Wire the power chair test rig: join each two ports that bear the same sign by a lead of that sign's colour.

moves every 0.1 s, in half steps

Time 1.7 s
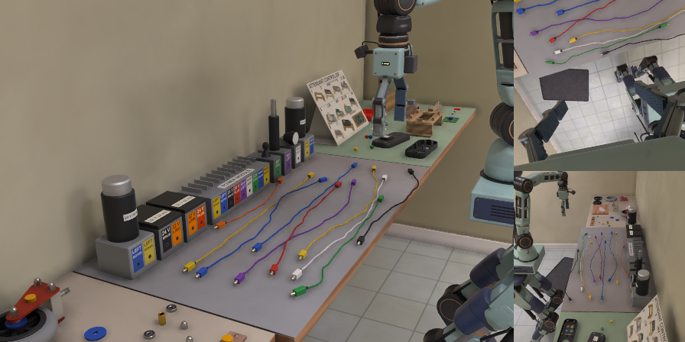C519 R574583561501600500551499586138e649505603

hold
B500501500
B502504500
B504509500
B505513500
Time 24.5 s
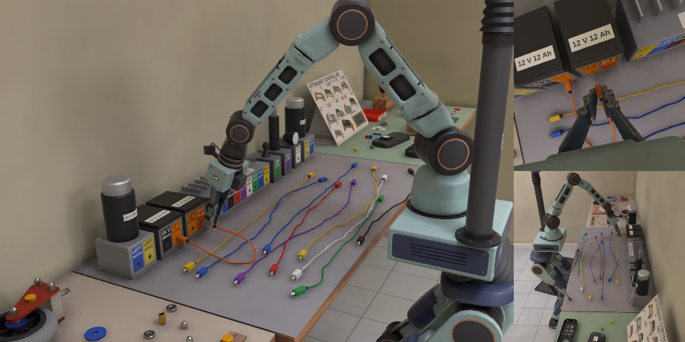C519 R466649588468593520552500586012e549522556

R488520504
R498508500500498502500
R500500500
hold
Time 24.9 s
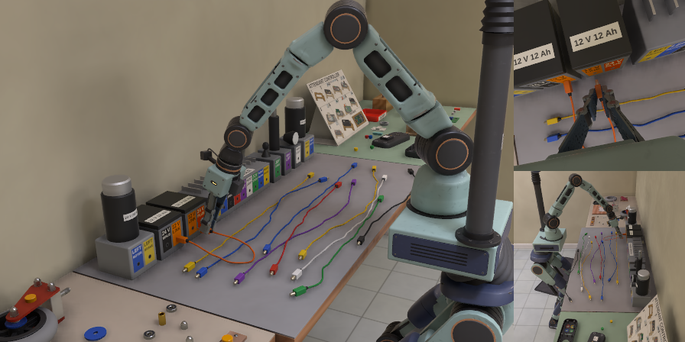C519 R465652588467593518549500587012e547524558

hold
hold
R492500504502500502500
R484502509504500506500
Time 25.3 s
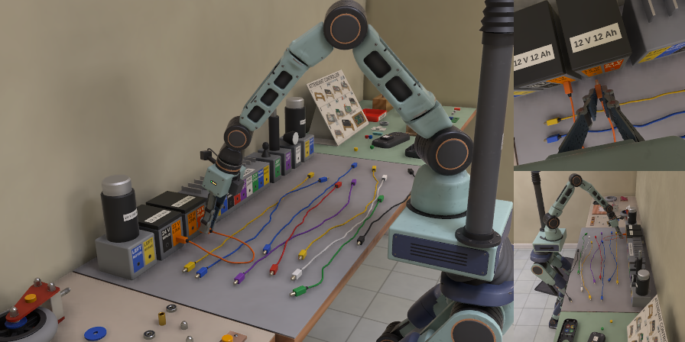C519 R464652589467592519549500587012e547524558

R482502509
R486502507
R488500506
R490500506
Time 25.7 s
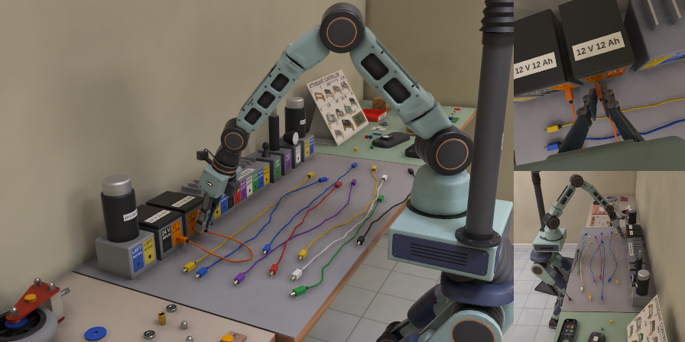C519 R461652590465591520549500587012e545526558

R492496504500500502500
R492496504
R494498502502500502500
R494500502
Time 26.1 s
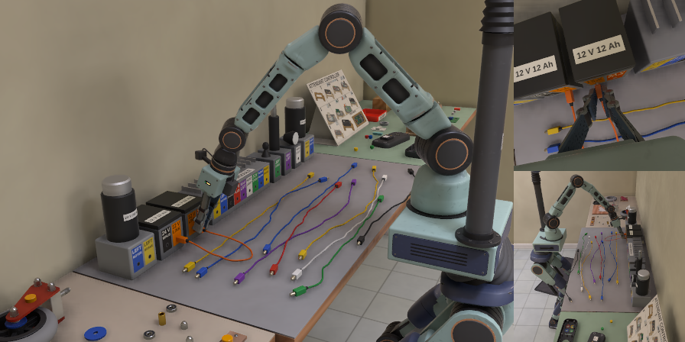C519 R460652591465591520549500587012e544526558

hold
hold
R490500504500500502500
R486500509
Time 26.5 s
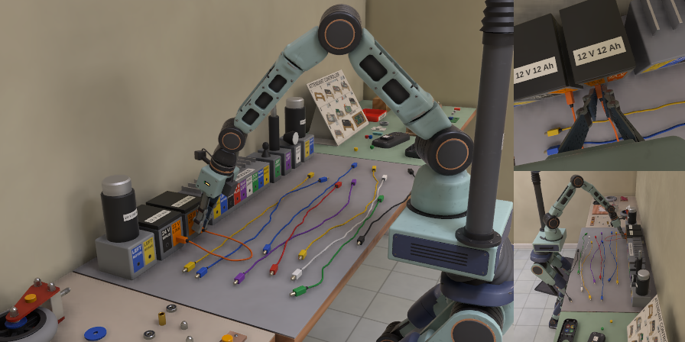C519 R459652591464591520549500587012e544527558

R484500509
R484500509502500504500
hold
hold
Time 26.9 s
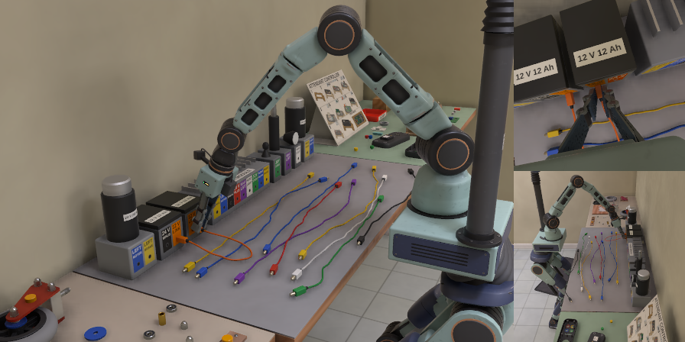C519 R459652591464591521549499587012e543527558

R494500504500500502500
R502500500500500500500
hold
R502500500500500500500
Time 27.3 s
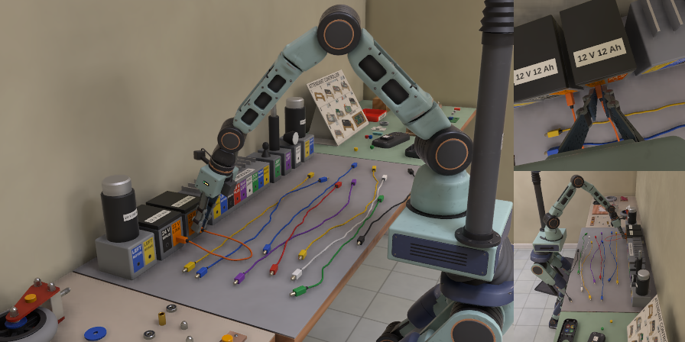C519 R459652591464591521549500587012e544527558

hold
hold
hold
R502502500500500498513
R500502500
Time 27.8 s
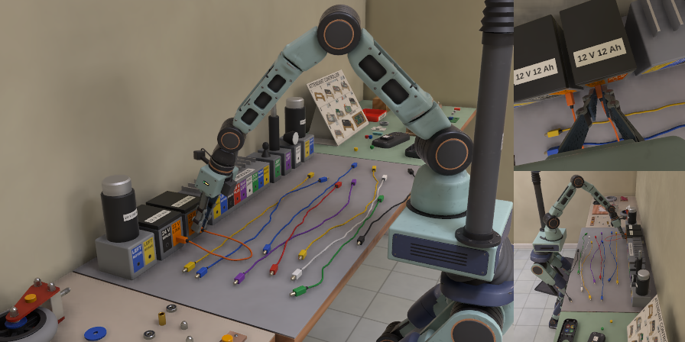C519 R459652591465591520549500587016e544527558

R500500500500500500500
R500494498500498500500
R506472494498490496500
R512452490496482494500
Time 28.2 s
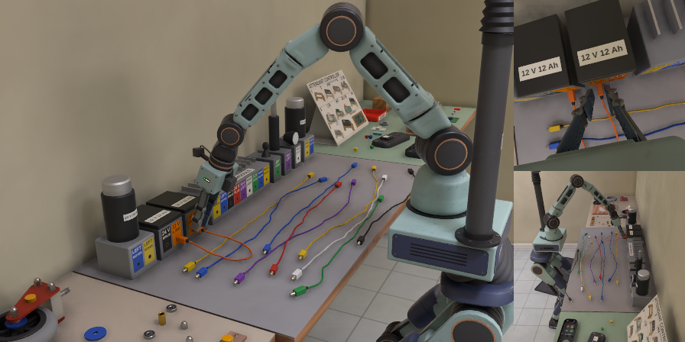C519 R459648590465592518545500589025e545525560

R511452486498472496500
R507466476500466498500
R501480472500462498500
R499488470500462500500
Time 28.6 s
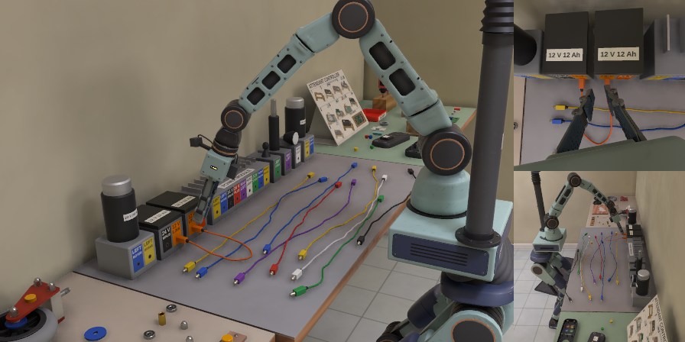C519 R461642585464593508520499598025e552520567

R497496472500462500500
R497500470500462500500
R495502470498462500500
R495504470498462500500
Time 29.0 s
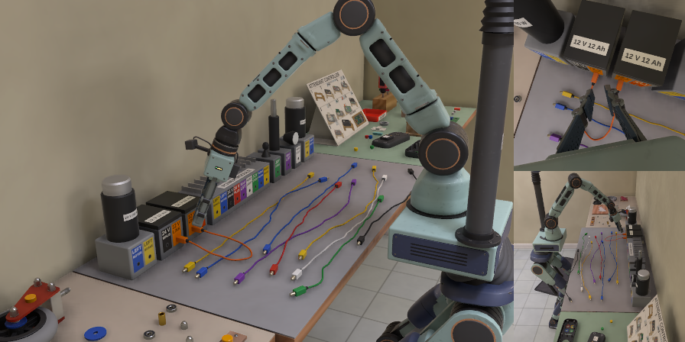C519 R460642579463593497491500600025e554520574

R495504470500460500500
R495502470500460500500
R497502470500462500500
R495502470498462500500
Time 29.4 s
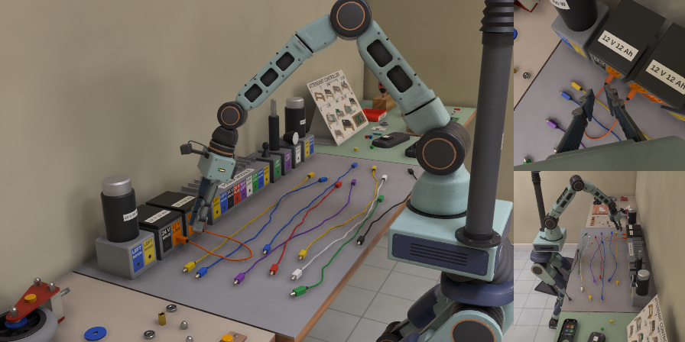C519 R459642572465593487463499593025e553523581

R495502470498462500500
R495504472500462500500
R495502470500462500500
R495502468500462500500
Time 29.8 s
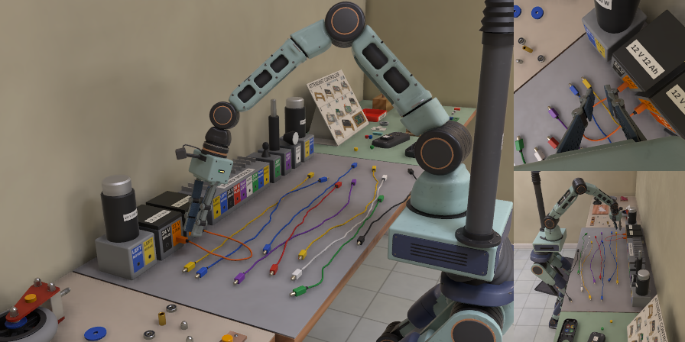C519 R458643565471593477438500578025e551527588

R495504470500462500500
R495502468500462500500
R495502470500464500500
R495502472500466500500
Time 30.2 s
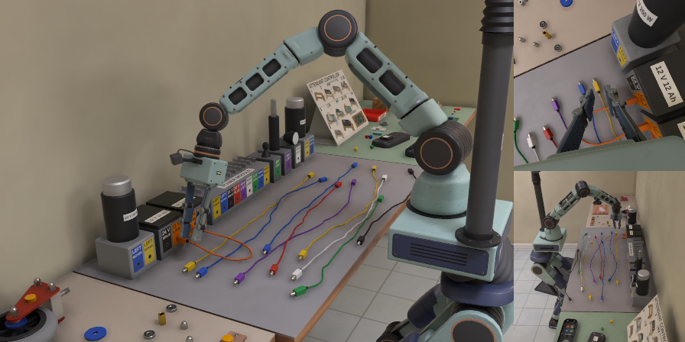C519 R457643559479593470418500558025e547532591

R495502476500470500500
R495502482498478500500
R498502490498488500500
R500500498
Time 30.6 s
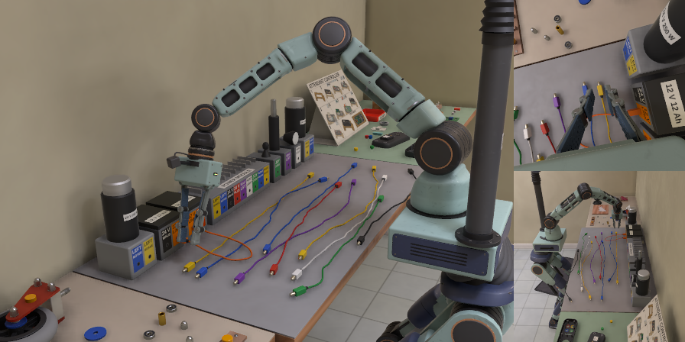C519 R456643556483593466411500546025e544536593

hold
hold
R500524498500502500500
R502548498500504500500
R502560496500504500500
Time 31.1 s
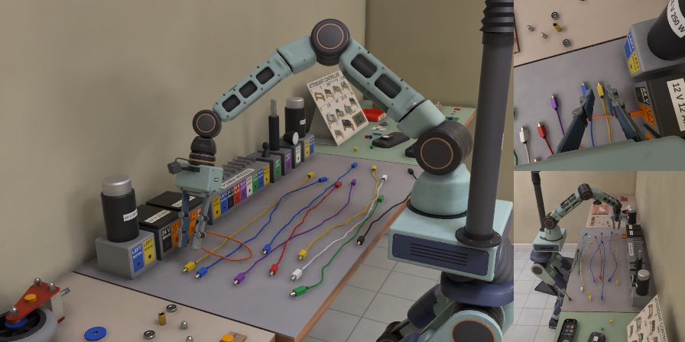C519 R457649555483593467412501547025e542538594

R500554498500504500500
R500544498
R500532500
hold
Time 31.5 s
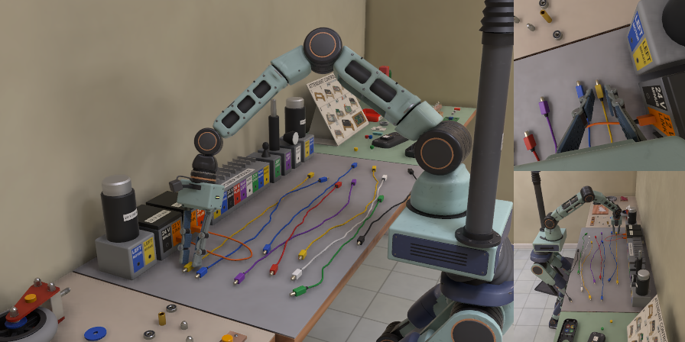C519 R457658555482593467412501548025e539543594

R500504502
R500500500
hold
R500500500500500500475
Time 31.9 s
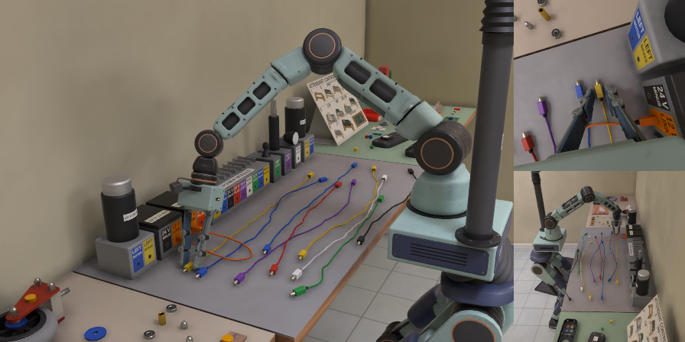C519 R457659555482593467412501548025e539543594

hold
hold
hold
hold
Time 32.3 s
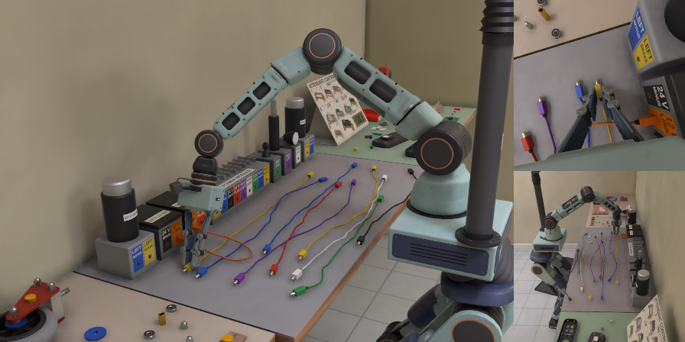C519 R457659555482593467412501548013e539543594

hold
hold
hold
R500474500500510500500
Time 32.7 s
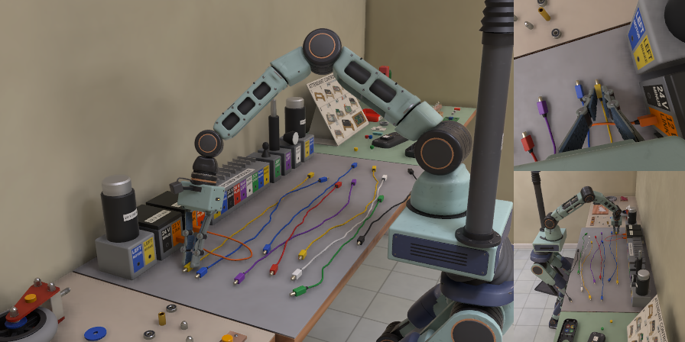C519 R457658555482593467413501549012e539543594

R500448498500522500500
R500444496502530500500
R496458494500536500500
R494470492500538500500
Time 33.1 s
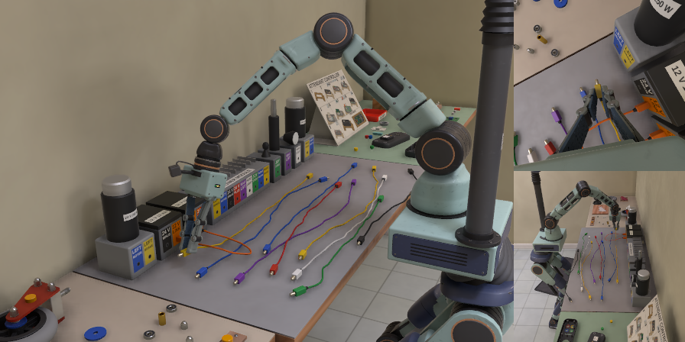C519 R456648555474593473427500569012e544533588

R494480492500538500500
R492488492500538500500
R492492492500538500500
R492494492500536500500
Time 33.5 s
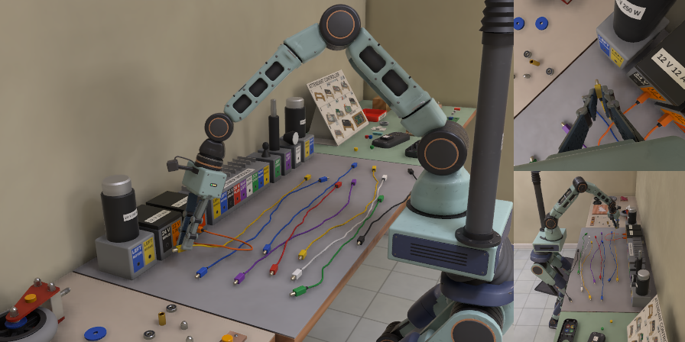C519 R454645553468593481450500586012e546528579

R492496490500538500500
R492498492500538500500
R490498492502538500500
R490496490500538500500
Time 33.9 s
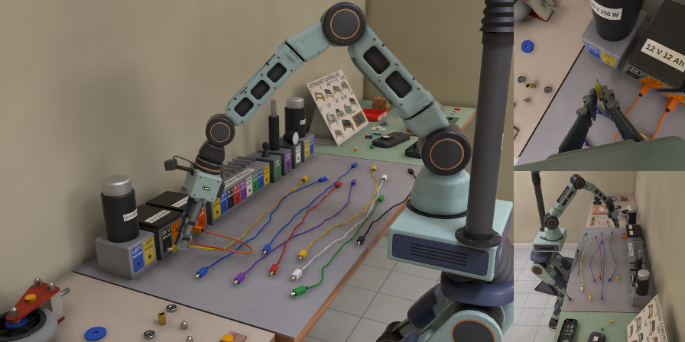C519 R452645551464593491476500597012e546525567

R490496490500538500500
R492498492500538500500
R492498490500538500500
R490498490500540500500
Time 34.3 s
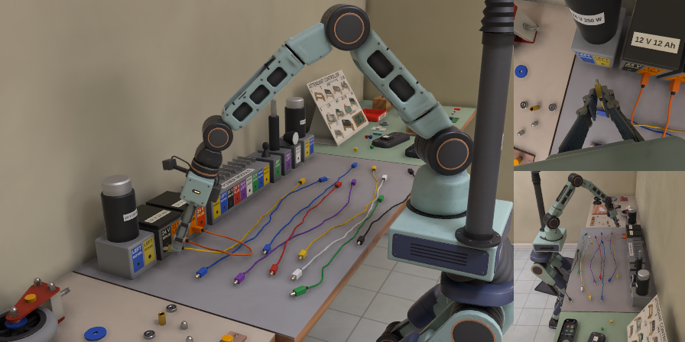C519 R450644549463593501505500600012e546525554

R490500492502538500500
R488504494502538500500
R484508497500538500500
R482518499500536500500
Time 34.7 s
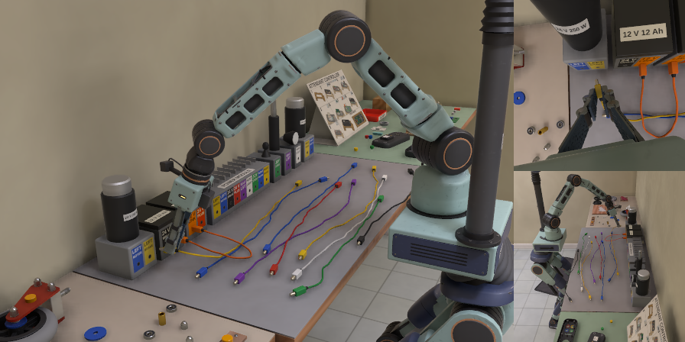C519 R447645548465593513533500594012e544529542

R478526501500534500500
R476534505500526500500
R478536509500516502500
R488524508500508502500
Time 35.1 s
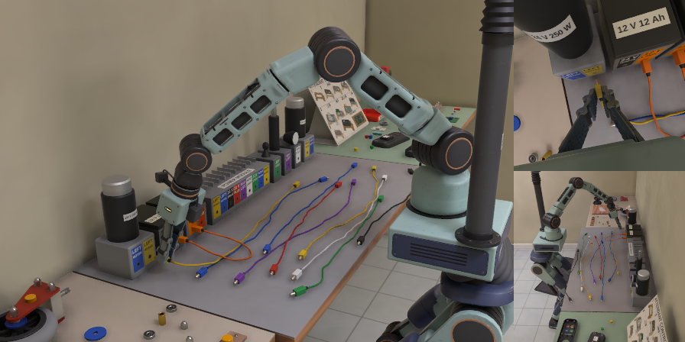C519 R443652549468593519549500587012e538537536

hold
hold
R492500504
R484500509500500502500
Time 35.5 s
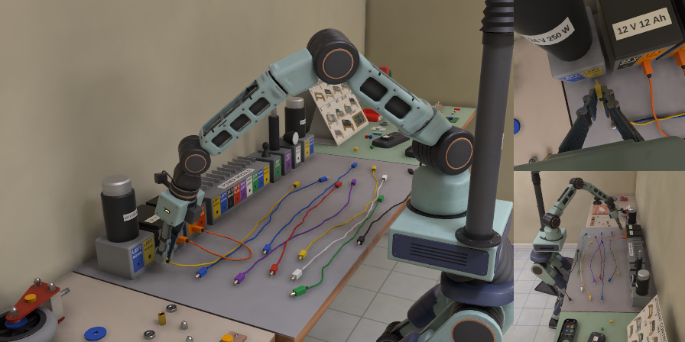C519 R441653550467593519549500587012e537538536

R482500511
R486498507
R488500504
R490500506
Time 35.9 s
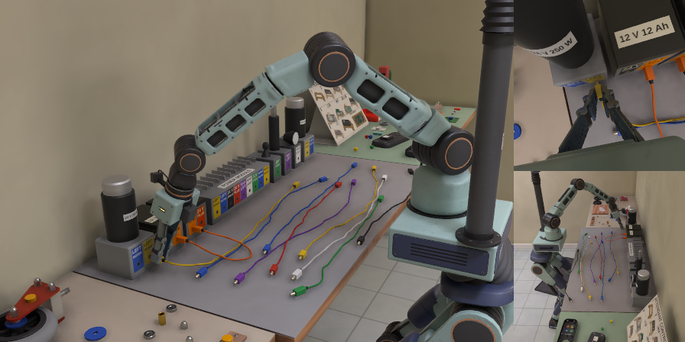C519 R439652551467593519549500587012e536539537

R488498506
R492498506
R494498504502500502500
R492502504
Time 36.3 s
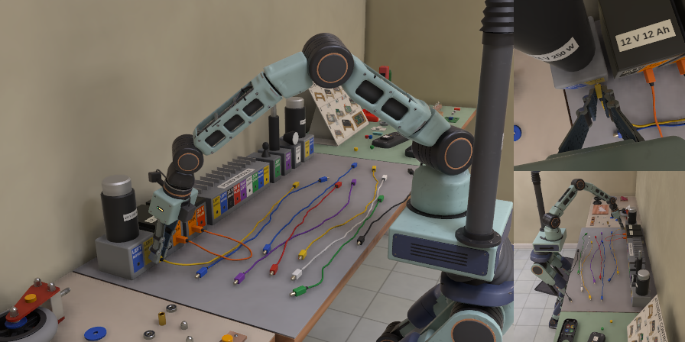C519 R438652552467592519549500587012e535540537

hold
R494502504500500502500
hold
hold
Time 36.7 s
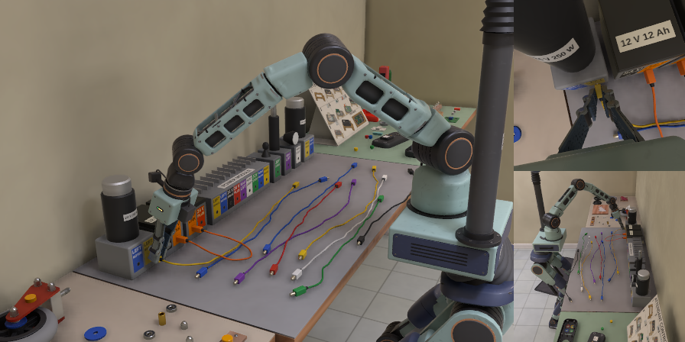C519 R438652552466592519549500587012e535540537

R490500506
R484500509500500502500
R480500511
R480500511502500504500
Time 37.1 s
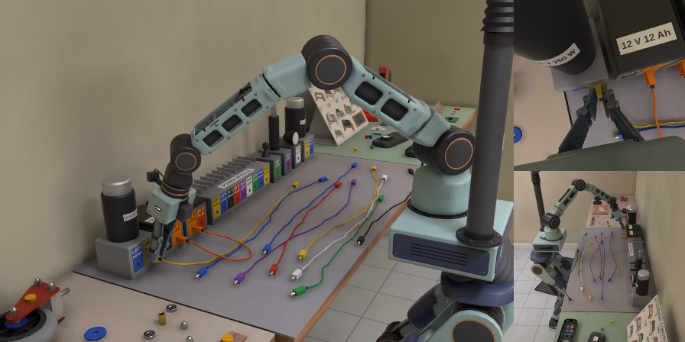C519 R437652552467593519549500587012e534541538

hold
hold
R492502504
R502502500500500504500
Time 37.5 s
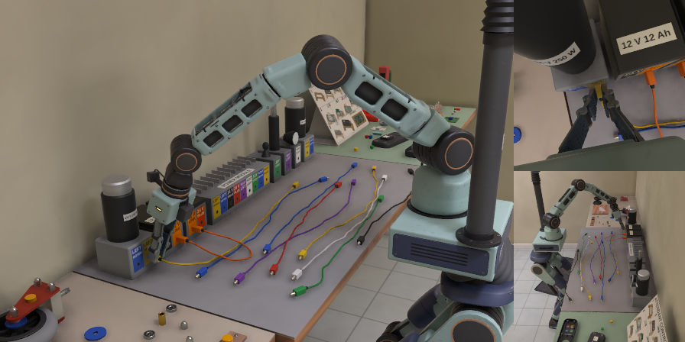C519 R437652552467592519549500587012e534541538

R502500498
R502500498
R502500500500500498500
hold
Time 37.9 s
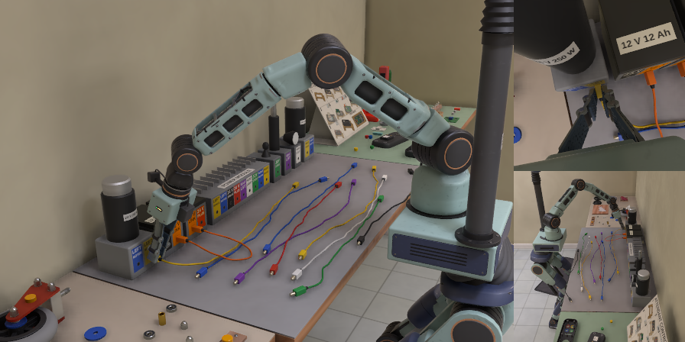C519 R437652552467592519549500587012e535540538

hold
hold
R502500500500500500513
R500500500
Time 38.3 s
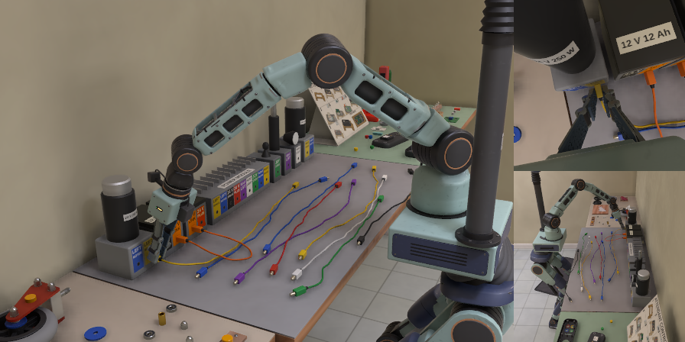C519 R437653552467592519549500587019e535540538

hold
R500494500500502500500
R510472500500510498500
R522450505498518498500
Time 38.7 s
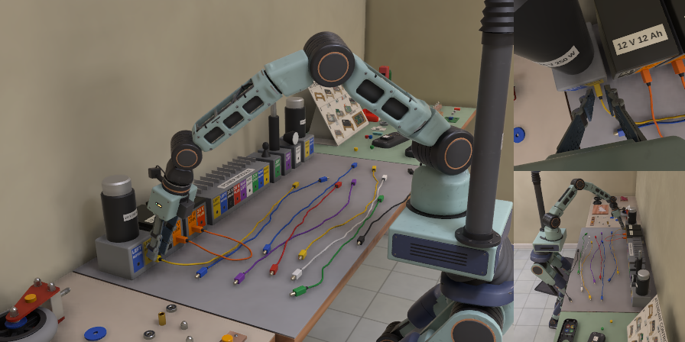C519 R438648552468593520553500585025e536539537

R541448532498526498500
R557462564500530500500
R561482582500530500500
R561494590500530498500
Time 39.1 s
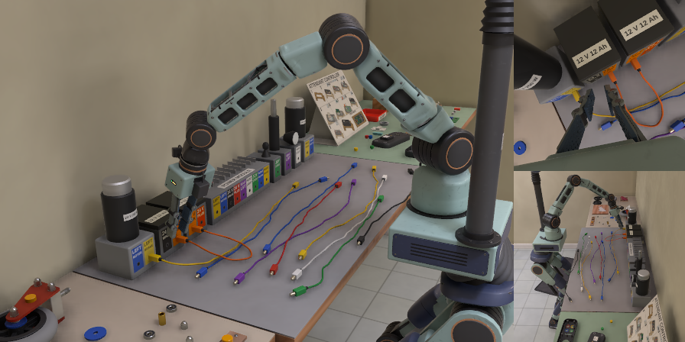C519 R450641566473593526570501571025e543531538

R560500594500528498500
R560502594500528500500
R560502592502528500500
R560502592502528498500
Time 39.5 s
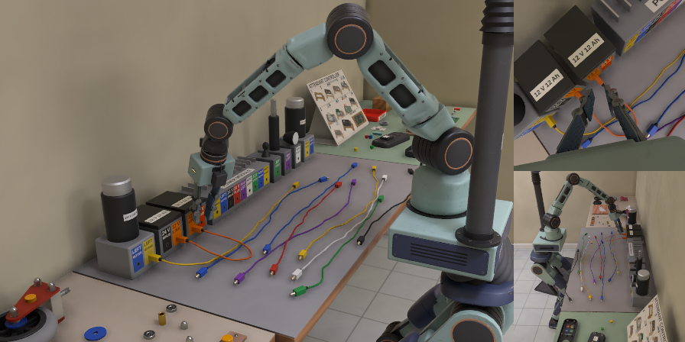C519 R463642587479593531584500555025e547526543

R560502592500528498500
R560502592500528500500
R560502592500528500500
R560502590500528498500
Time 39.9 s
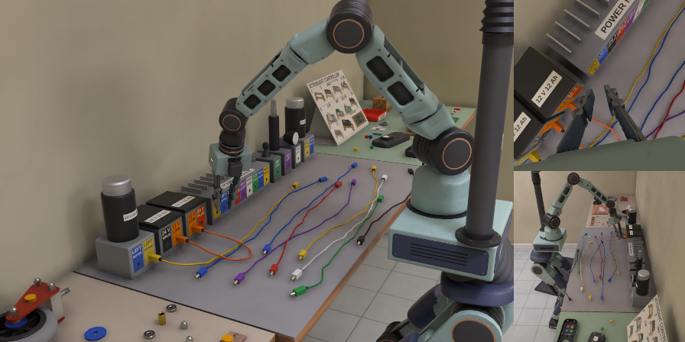C519 R476642607486593534593501536025e548524549

R560502594502528498500
R560500594502528500500
R560500592500528500500
R560502592500528498500
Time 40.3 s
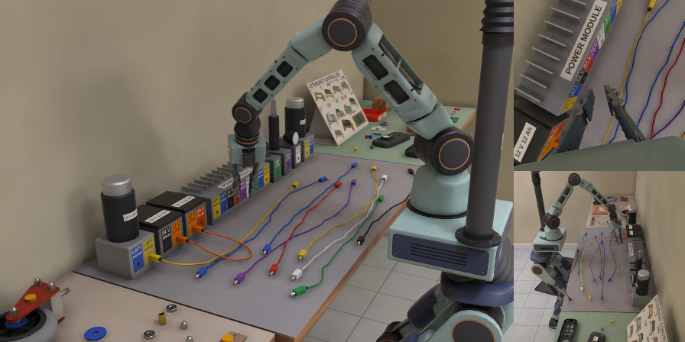C519 R490642627494593537599500515025e548524556

R560502590500526498500
R560500594502528500500
R560500594502528500500
R558502590500526500500
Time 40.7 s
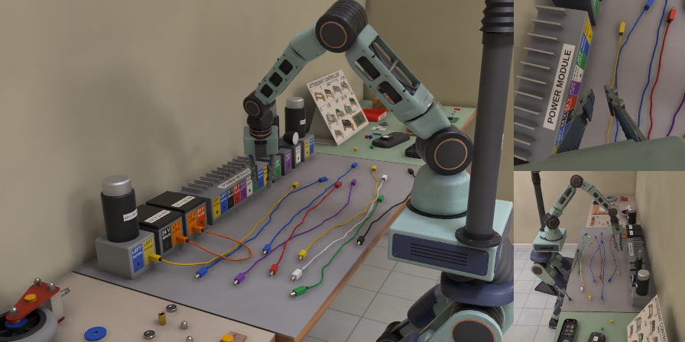C519 R502643647502593537600500495025e546525564

R560502592500526500500
R562502594500528500500
R558502592502528500500
R558500592502526500500
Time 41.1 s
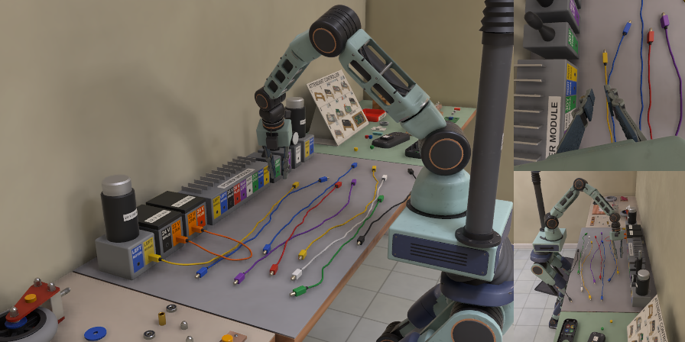C519 R515643667510593536597500474025e544529576

R558500590502526500500
R555502584500526500500
R545502568500520500500
R534500555502514500500
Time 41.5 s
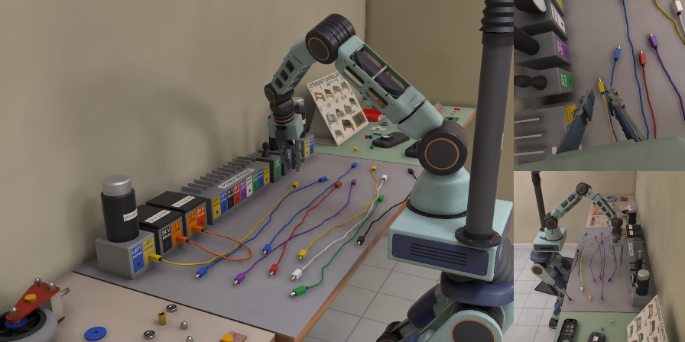C519 R526643684516593533591499458025e543535588

R519500527502508500500
hold
R500500500
hold
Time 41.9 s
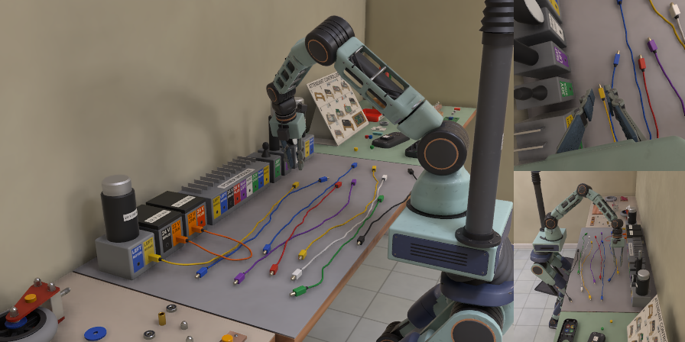C519 R528643687517593534590500456025e543536591

R498504500
R498522496
R498542494500498500500
R498554492
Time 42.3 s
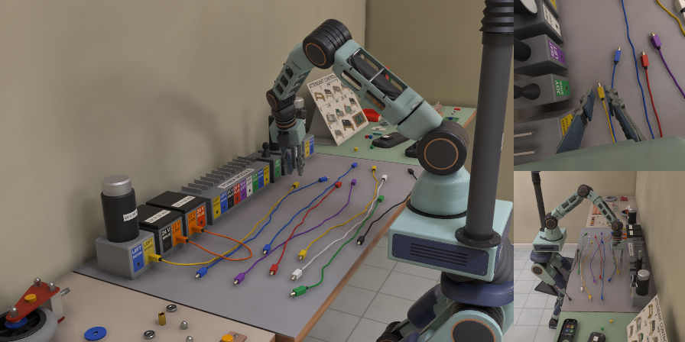C519 R527649686517593534590500457025e541538591

R498552494
R498544496
R500530498
R500514500
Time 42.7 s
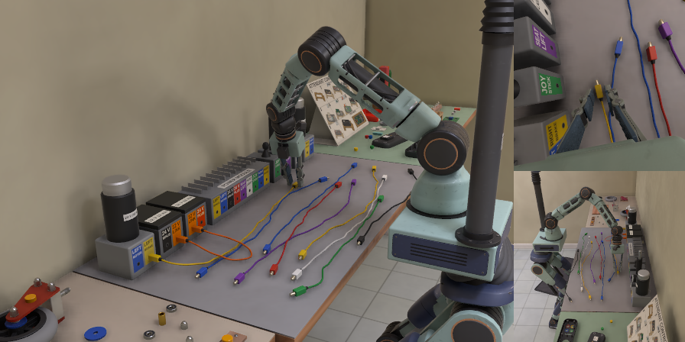C519 R527658685517593534590500457025e539542593

R500504500
hold
hold
R500498500500498500475
hold
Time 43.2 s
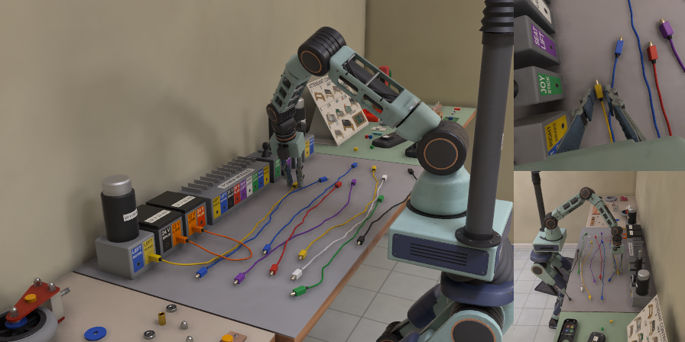C519 R527658685516593534590500457023e539542593

R500500500500500500500
hold
hold
hold
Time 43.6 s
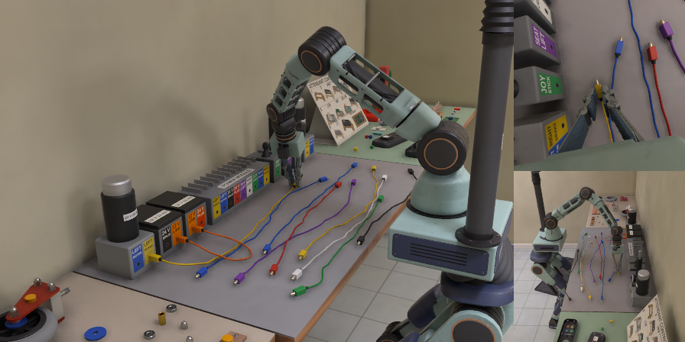C519 R527658685516593534590500457013e539542593

hold
hold
R500476498500490500500
R496452492500480500500
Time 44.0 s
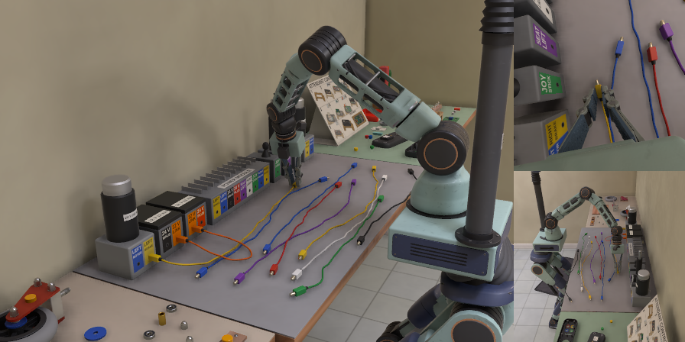C519 R527656685515593534592500460012e540540592

R489446478500472500500
R479454463500466500500
R470468447500464500500
R464482437500464500500
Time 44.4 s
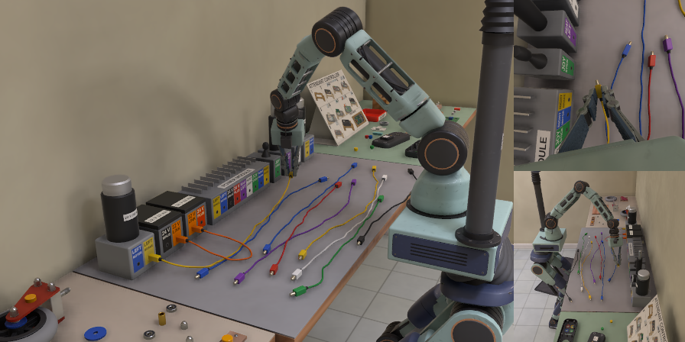C519 R523646677506593537599500483012e547529586

R457492432500464498500
R457494428498464498500
R455496426498464500500
R457496428498464500500
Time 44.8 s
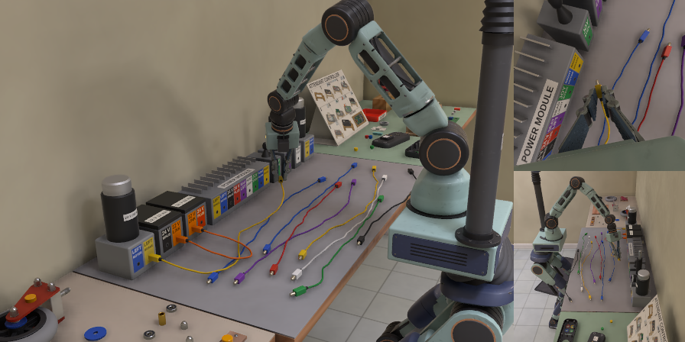C519 R514645662496593537599500510012e552523578

R455496428500464500500
R455496426500462500500
R457496428498464500500
R457496428498464500500
